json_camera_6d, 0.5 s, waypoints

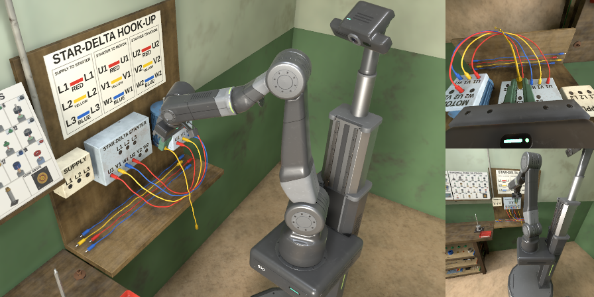R -198 -11 1458, -32 64 70, -55 48 -69, 11. Base. Camera 1903, 0 -82 -57
{"arm": {"position": [-0.198, -0.011, 1.458], "rotation": [0.774, 0.602, -0.197, -0.546, 0.477, -0.688], "gripper": 0.011}, "base": [0.000, 0.000, 0.000]}

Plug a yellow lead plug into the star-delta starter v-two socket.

{"arm": {"position": [-0.249, 0.024, 1.559], "rotation": [0.773, 0.601, -0.204, -0.551, 0.476, -0.685], "gripper": 0.000}, "base": [0.000, 0.000, 0.000]}
